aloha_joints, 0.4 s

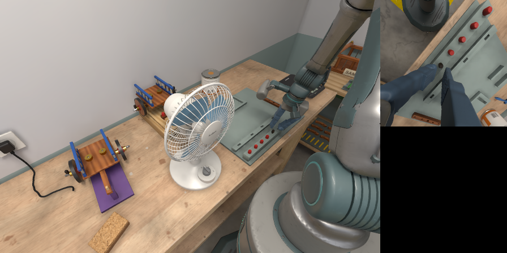R joints 64 29 129 31 24 -19, 259 -355 84, 20 6 -98, 94 27 21, 17. Torso joints 273. Base. Camera 131 303 658, 49 -52 -70, -75 -66 -4
[1.121, 0.504, 2.244, 0.541, 0.417, -0.331, 0.19, 0.273, 0.000, 0.000, 0.000]

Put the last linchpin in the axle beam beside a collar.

[1.115, 0.503, 2.248, 0.546, 0.413, -0.330, 0.19, 0.273, 0.000, 0.000, 0.000]
